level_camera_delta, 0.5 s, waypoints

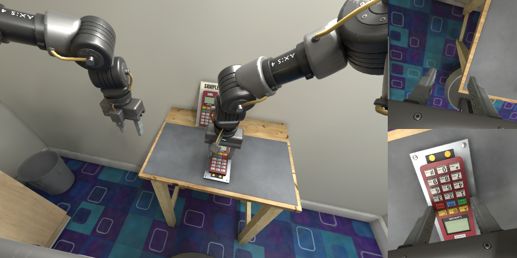R 93 508 353, 0 100 0, -98 0 22, 57. L -206 430 394, 0 100 0, 97 0 -22, 52. Base. Camera 541, 0 73 68, 100 0 0

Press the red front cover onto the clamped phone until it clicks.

R500510500500500500490 L500501501500500500500 B500500500
